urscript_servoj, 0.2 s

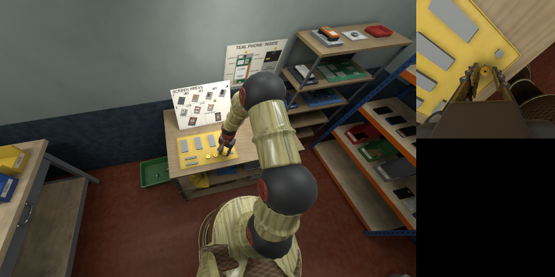R joints -2 22 40 99 1 19 41, 508 20 38, 0 0 -100, -63 -78 0, 34. Torso joints 288. Base. Camera 47 184 966, 53 -6 -84, -11 -99 0
servoj([-0.0382, 0.3857, 0.6934, 1.7332, 0.0088, 0.3262, 0.7113])
rq_move(189)
set_torso([0.288])
set_base([0.000, 0.000, 0.0000])

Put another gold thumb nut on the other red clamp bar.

servoj([-0.0380, 0.3856, 0.6934, 1.7337, 0.0057, 0.3266, 0.7139])
rq_move(222)
set_base([0.000, 0.000, 0.0001])
